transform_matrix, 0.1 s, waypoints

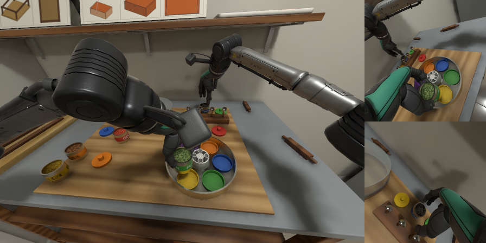R 756 -34 103, -1 0 -100, 97 26 -1, 59, tips 15 10 125, 24 84 126, 6 84 125, -10 40 66, -21 39 60. L 440 39 100, -1 0 -100, -84 54 1, 43, tips 15 -18 124, 24 -76 125, 7 -75 125, -10 -42 56, -22 -41 51. Base. Camera 249 10 331, 81 10 -58, 10 -99 -4
right matrix: -0.257 0.966 -0.008 0.756 0.967 0.257 -0.003 -0.034 -0.001 -0.009 -1.000 0.103; gripper: 0.059; thumb: 0.015 0.010 0.125; index: 0.024 0.084 0.126; middle: 0.006 0.084 0.125; ring: -0.010 0.040 0.066; little: -0.021 0.039 0.060
left matrix: -0.536 -0.844 -0.012 0.440 -0.844 0.536 0.005 0.039 0.002 0.013 -1.000 0.100; gripper: 0.043; thumb: 0.015 -0.018 0.124; index: 0.024 -0.076 0.125; middle: 0.007 -0.075 0.125; ring: -0.010 -0.042 0.056; little: -0.022 -0.041 0.051
base: 0.000 0.000 0.000

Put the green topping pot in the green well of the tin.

right matrix: -0.178 0.984 0.007 0.786 0.984 0.178 -0.007 -0.038 -0.008 0.005 -1.000 0.083; gripper: 0.060; index: 0.024 0.083 0.126; middle: 0.006 0.085 0.125; ring: -0.010 0.040 0.065; little: -0.021 0.039 0.059
left matrix: -0.502 -0.865 -0.006 0.430 -0.865 0.502 0.004 -0.039 0.000 0.008 -1.000 0.099; gripper: 0.028; thumb: 0.017 -0.040 0.120; index: 0.023 -0.065 0.124; middle: 0.006 -0.064 0.122; ring: -0.010 -0.042 0.057; little: -0.021 -0.041 0.051
